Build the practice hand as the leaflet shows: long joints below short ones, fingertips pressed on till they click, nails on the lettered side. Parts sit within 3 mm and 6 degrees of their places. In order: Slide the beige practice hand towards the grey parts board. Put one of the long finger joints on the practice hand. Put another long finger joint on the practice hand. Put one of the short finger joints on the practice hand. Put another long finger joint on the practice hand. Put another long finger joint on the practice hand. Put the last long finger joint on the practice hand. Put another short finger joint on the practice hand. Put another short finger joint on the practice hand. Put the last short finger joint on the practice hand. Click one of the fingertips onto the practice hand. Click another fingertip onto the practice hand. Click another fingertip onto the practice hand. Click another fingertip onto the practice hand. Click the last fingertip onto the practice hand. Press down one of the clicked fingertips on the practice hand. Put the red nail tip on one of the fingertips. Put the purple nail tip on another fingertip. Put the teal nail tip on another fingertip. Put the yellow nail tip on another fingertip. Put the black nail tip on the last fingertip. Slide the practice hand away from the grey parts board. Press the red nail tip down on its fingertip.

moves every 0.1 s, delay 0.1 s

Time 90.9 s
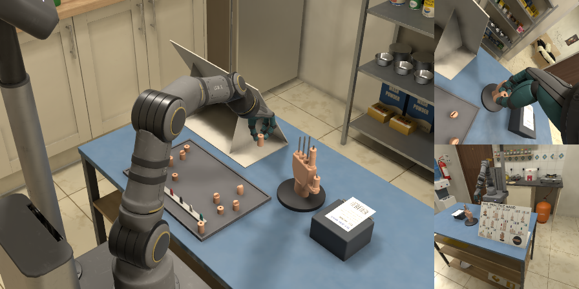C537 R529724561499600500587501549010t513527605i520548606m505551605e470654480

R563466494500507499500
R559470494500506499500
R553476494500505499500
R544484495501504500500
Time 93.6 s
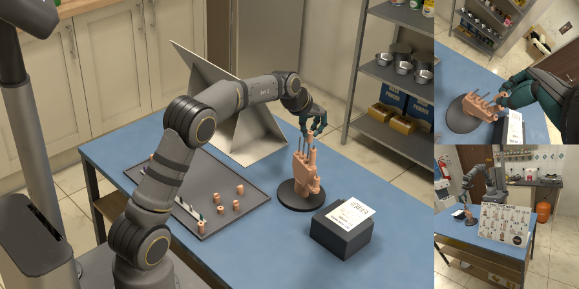C537 R559722559497600507592500539010t513527605i520548606m505551605e485662486

R500533500
R500532500
R500525499
R500516499
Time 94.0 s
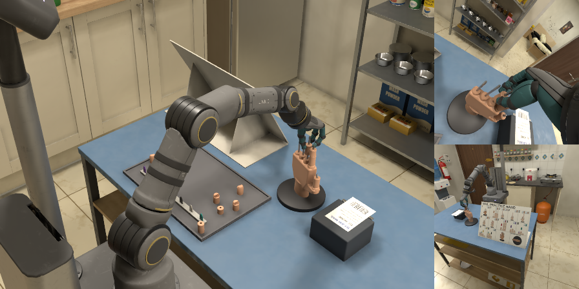C537 R559732559497600507592500539010t513527605i520548606m505551605e486664488

R500508499
hold
R501501500
hold
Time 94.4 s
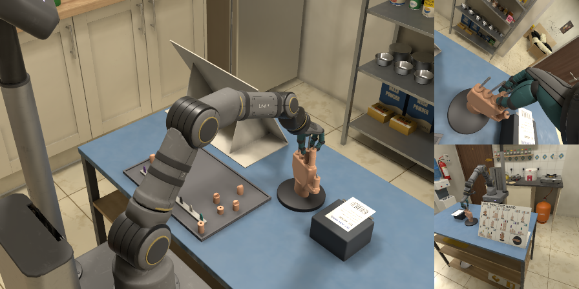C537 R559735559497600507592500539010t513527605i520548606m505551605e486664489

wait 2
Rt501505498i500498499m500498499
Rt500501500i500500501m500499500
Rt500499500i500501500m500501500
Rt500498500i500502500m500502500
Rt500498500i500503499m500503500
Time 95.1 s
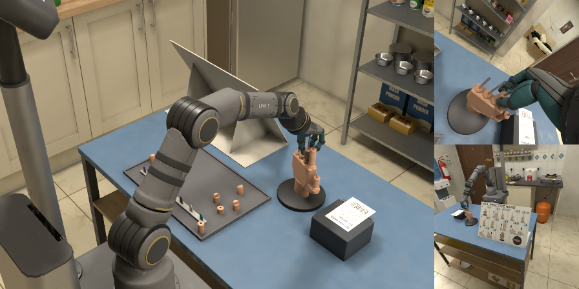C537 R559735559497600507592500539012t513526605i520549607m506552605e486664489

Rt500497500m500503500
Rt500493500i499510500m500508500
Ri500509500m500506500
Rt500496500m500504500
